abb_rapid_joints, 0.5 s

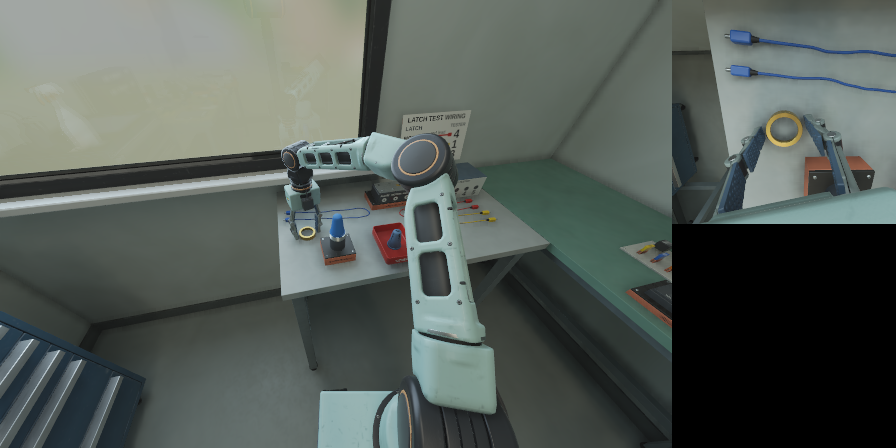R joints 8 58 59 76 -49 73 -155, 572 240 883, 0 0 -100, 45 -89 0, 70. Torso joints 296. Camera 3 135 1438, 74 0 -68, 0 -100 0
MoveAbsJ [8.1,57.9,58.7,76.2,-49.0,72.5,-154.5], vmax, fine, tool0;
g_MoveTo 69.9;
Set_torso [295.7];

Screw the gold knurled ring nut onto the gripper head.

MoveAbsJ [8.1,57.7,58.8,76.1,-48.9,72.8,-154.6], vmax, fine, tool0;
g_MoveTo 43.8;
